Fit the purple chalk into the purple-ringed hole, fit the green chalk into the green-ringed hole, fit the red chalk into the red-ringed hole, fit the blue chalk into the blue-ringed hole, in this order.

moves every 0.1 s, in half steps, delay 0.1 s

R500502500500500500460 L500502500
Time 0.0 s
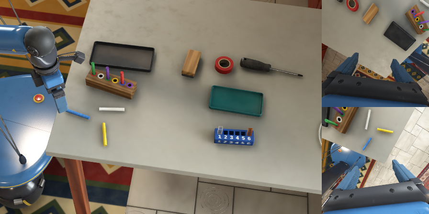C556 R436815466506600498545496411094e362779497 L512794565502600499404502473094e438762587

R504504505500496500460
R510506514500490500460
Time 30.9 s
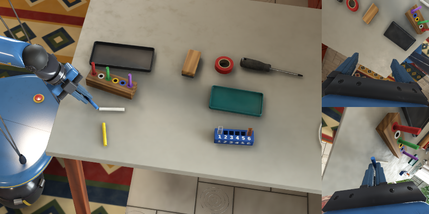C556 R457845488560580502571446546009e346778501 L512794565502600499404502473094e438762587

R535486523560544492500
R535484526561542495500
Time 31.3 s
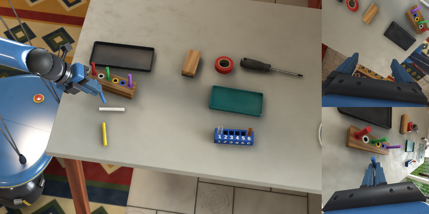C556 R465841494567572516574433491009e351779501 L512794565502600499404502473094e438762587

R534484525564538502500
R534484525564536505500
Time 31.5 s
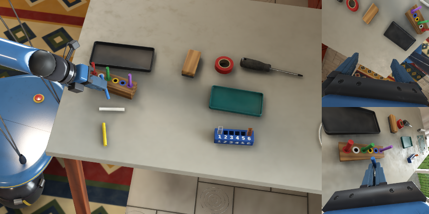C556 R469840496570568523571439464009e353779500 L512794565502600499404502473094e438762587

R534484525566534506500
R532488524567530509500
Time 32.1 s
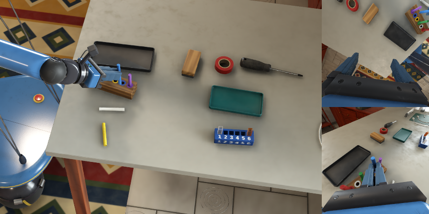C556 R479835504575551541551494414009e362779498 L512794565502600499404502473094e438762587

R505512503512506503500
R501512503504502501500
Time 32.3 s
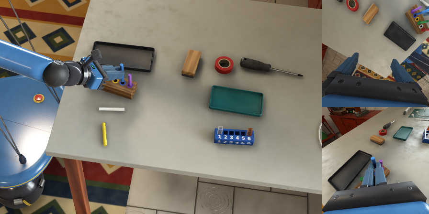C556 R480836505575550542549499413009e364778498 L512794565502600499404502473094e438762587

R499508502
R500504500
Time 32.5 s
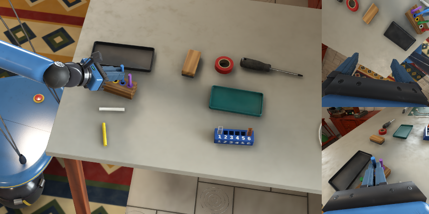C556 R480837505576550543549500413009e364778498 L512794565502600499404502473094e438762587

hold
hold
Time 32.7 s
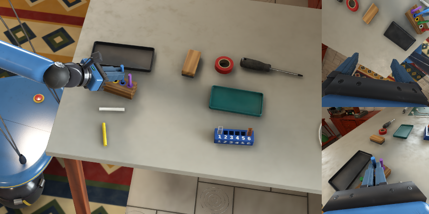C556 R480837505576550543549500413009e364778498 L512794565502600499404502473094e438762587

hold
R500504500
R498506499
R498510499
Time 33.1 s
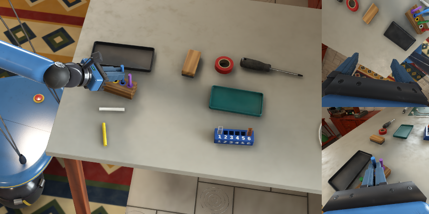C556 R480837505576550543549500413009e364778498 L512794565502600499404502473094e438762587

R500512500
R500512500
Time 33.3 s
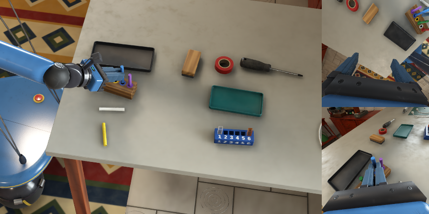C556 R480838505576550543549500413009e364778497 L512794565502600499404502473094e438762587

R500514500
R500514500
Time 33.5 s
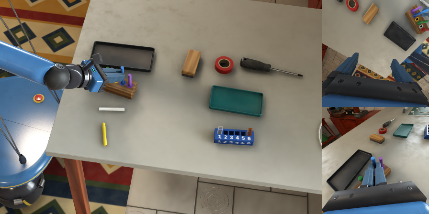C556 R480839505576550543549500413009e365778497 L512794565502600499404502473094e438762587

R500514500
R498514499
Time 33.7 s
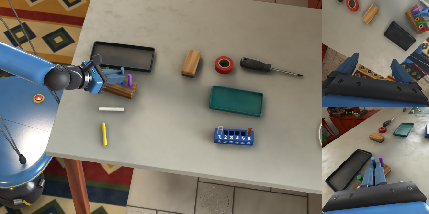C556 R480841505576550543549500413009e366778497 L512794565502600499404502473094e438762587

R500514500
R500512500
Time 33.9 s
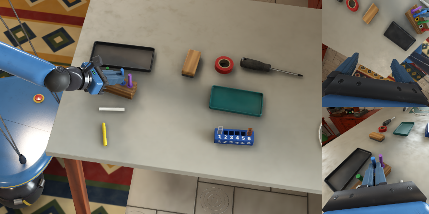C556 R480842505576550543549500413009e366778497 L512794565502600499404502473094e438762587

R500514500
R500514500
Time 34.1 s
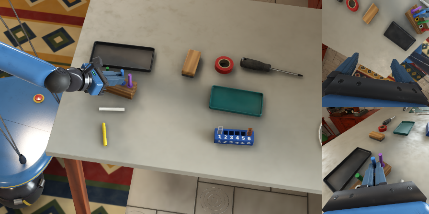C556 R480843505576550543549500413009e367778497 L512794565502600499404502473094e438762587

R500514500
R500510500
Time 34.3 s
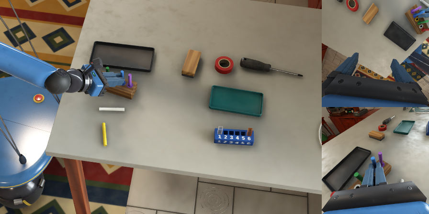C556 R480844505576550543549500413009e368778497 L512794565502600499404502473094e438762587

hold
hold
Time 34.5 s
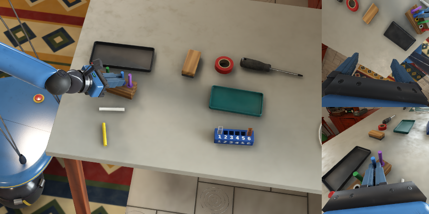C556 R480845505576550543549500413009e368778497 L512794565502600499404502473094e438762587

R500504500500500500513
hold
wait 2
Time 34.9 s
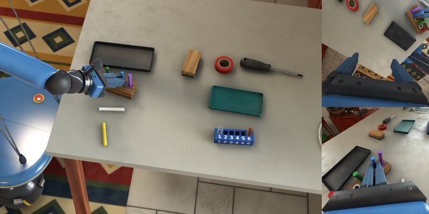C556 R480845505576550543549499413014e368778497 L512794565502600499404502473094e438762587

hold
R500502500
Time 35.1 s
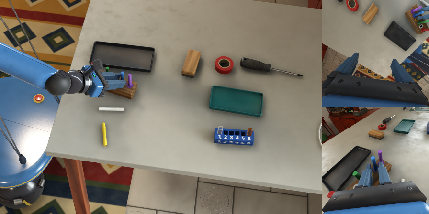C556 R480845505576550543549500413022e368778497 L512794565502600499404502473094e438762587

hold
hold
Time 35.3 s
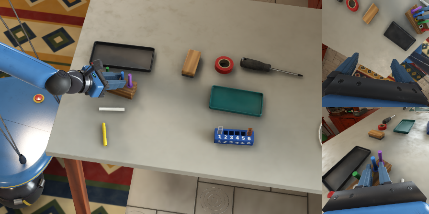C556 R480845505576550543549500413022e368778497 L512794565502600499404502473094e438762587

R498500499
R495494497
R492484494
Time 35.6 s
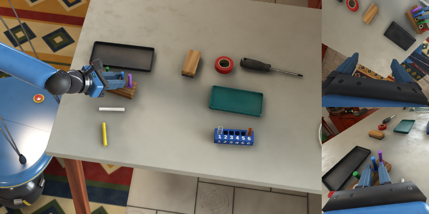C556 R480844504576550543549500413022e367778497 L512794565502600499404502473094e438762587

R484466492
R477452492
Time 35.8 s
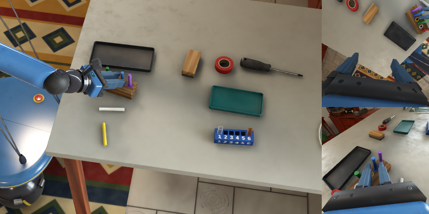C556 R479842504576550542549500413022e364778497 L512794565502600499404502473094e438762587

R468444493
R465442495
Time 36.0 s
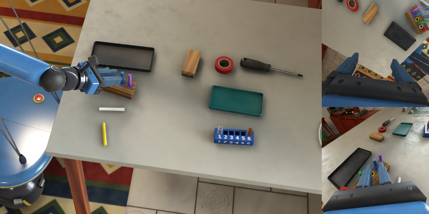C556 R476836503576550542549500413022e358779499 L512794565502600499404502473094e438762587

R466446497
R469452499
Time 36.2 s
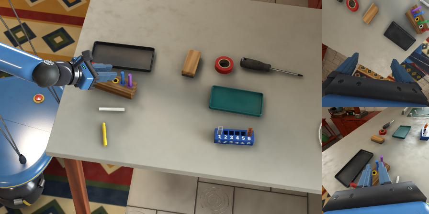C556 R471828502576550542549499413022e353779501 L512794565502600499404502473094e438762587

R478466500
R487480501
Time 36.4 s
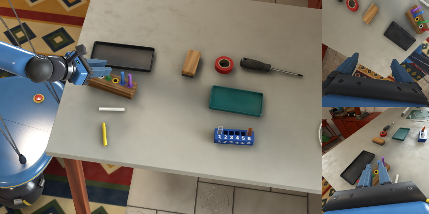C556 R468824502576550542549499413022e349778502 L512794565502600499404502473094e438762587

hold
hold
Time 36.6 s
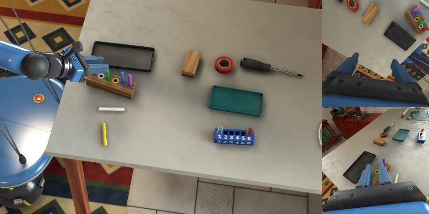C556 R467822502576550542549499413022e348778502 L512794565502600499404502473094e438762587

R500502500
hold
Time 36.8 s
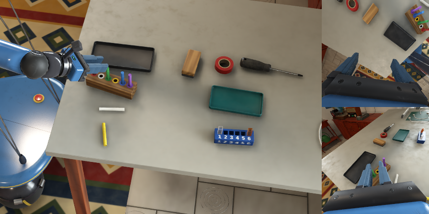C556 R467822502576550542549500413022e349778502 L512794565502600499404502473094e438762587

hold
hold
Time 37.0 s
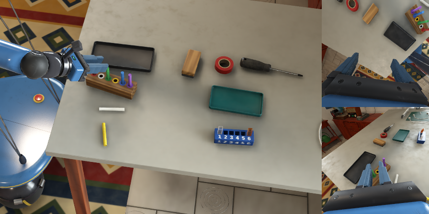C556 R467822502576550542549500413022e349778502 L512794565502600499404502473094e438762587

hold
hold
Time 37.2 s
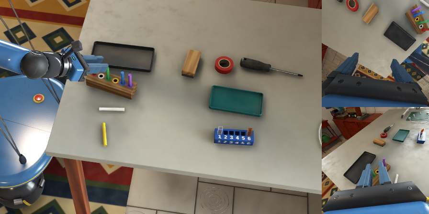C556 R467822502576550543549500413022e349778502 L512794565502600499404502473094e438762587

hold
hold
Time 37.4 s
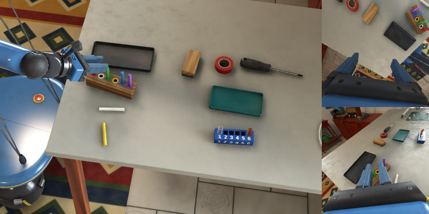C556 R467822502576550543549500413022e349778502 L512794565502600499404502473094e438762587

done
